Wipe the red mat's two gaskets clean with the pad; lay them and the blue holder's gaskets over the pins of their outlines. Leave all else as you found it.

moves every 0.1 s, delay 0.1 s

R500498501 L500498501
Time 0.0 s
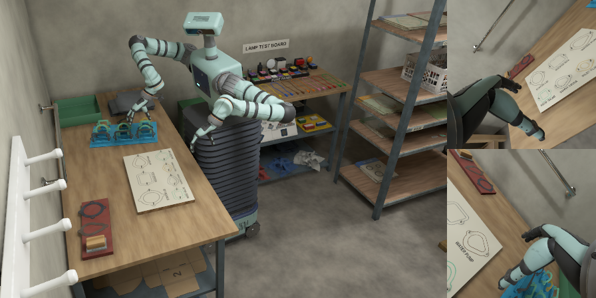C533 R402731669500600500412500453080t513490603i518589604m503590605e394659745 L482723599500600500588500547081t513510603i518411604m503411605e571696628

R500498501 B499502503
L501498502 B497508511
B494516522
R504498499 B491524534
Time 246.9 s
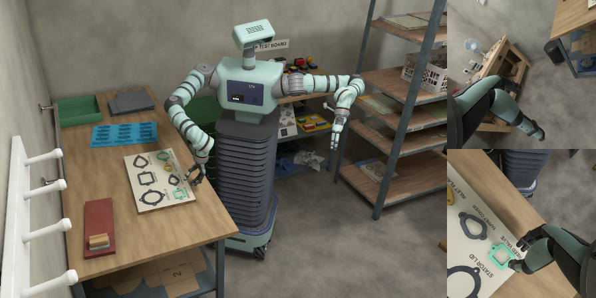C533 R467757590431568474562573528039t512514605i518566606m504566606e446700654 L626726615500600500529500596081t513510603i518411604m503411605e668693701

R521461511i500510500
R527465514
R530470515
R529476514
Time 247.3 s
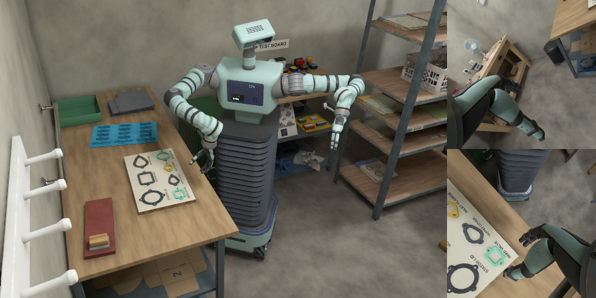C533 R479742595431568474562574528059t512503605i518575606m503575606e448690652 L626726615500600500529500596081t513510603i518411604m503411605e668693701

R525480512
R519484510
R514487508
R507493505
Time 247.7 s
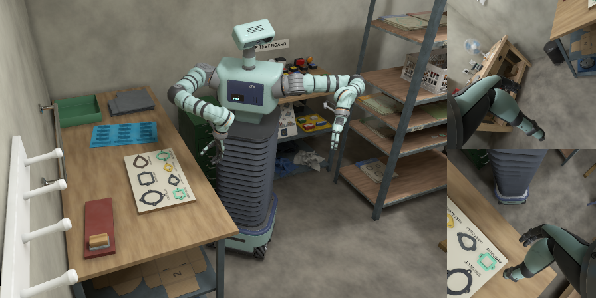C533 R488736599431568474562573528059t512503604i518575606m503575606e451687651 L626726615500600500529500596081t513510603i518411604m503411605e668693701

R502497503
hold
hold
hold
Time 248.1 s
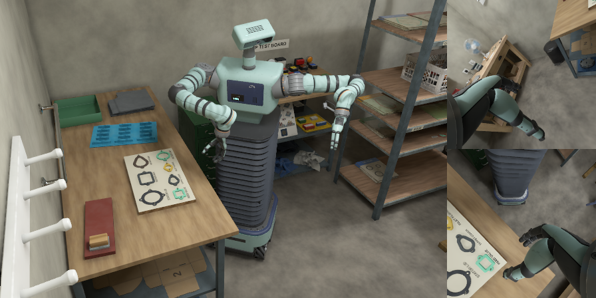C533 R489735600431568474562573528059t512503604i518575606m503575606e452686651 L626726615500600500529500596081t513510603i518411604m503411605e668693701

hold
hold
hold
hold
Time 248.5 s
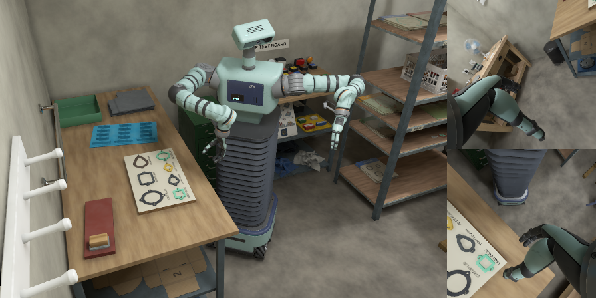C533 R489735600431568474562573528059t512503604i518575606m503575606e452686651 L626726615500600500529500596081t513510603i518411604m503411605e668693701

hold
hold
hold
hold
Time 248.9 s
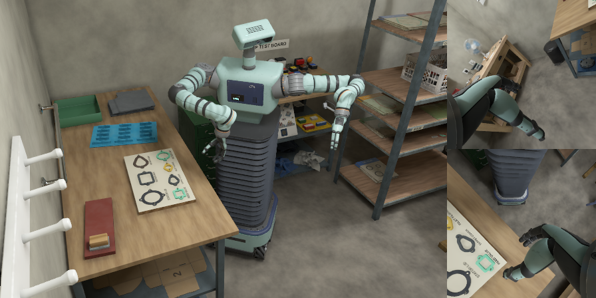C533 R489735600431568474562573528059t512503604i518575606m503575606e452686651 L626726615500600500529500596081t513510603i518411604m503411605e668693701

done
